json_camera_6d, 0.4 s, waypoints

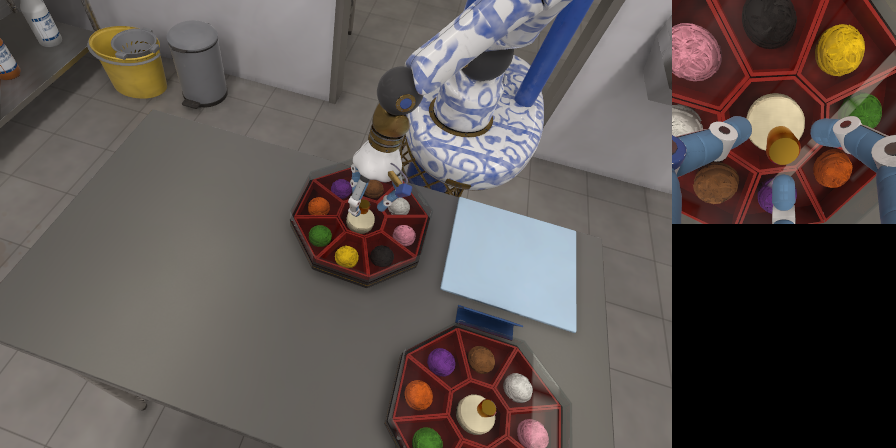R 59 -45 847, -17 67 73, -98 -18 -7, 49, tips 0 -35 147, 26 15 147, -28 16 147. Base. Camera 757, 7 -56 -83
{"arm": {"position": [0.059, -0.045, 0.847], "rotation": [-0.079, 0.726, -0.683, -0.982, -0.176, -0.074], "gripper": 0.049, "thumb": [0.000, -0.035, 0.147], "index": [0.026, 0.015, 0.147], "middle": [-0.028, 0.016, 0.147]}, "base": [0.000, 0.000, 0.000]}

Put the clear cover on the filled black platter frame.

{"arm": {"position": [0.063, -0.087, 0.803], "rotation": [-0.079, 0.726, -0.683, -0.982, -0.176, -0.075], "gripper": 0.071, "thumb": [0.000, -0.043, 0.147], "index": [0.037, 0.022, 0.146], "middle": [-0.037, 0.022, 0.147]}, "base": [0.000, 0.000, 0.000]}
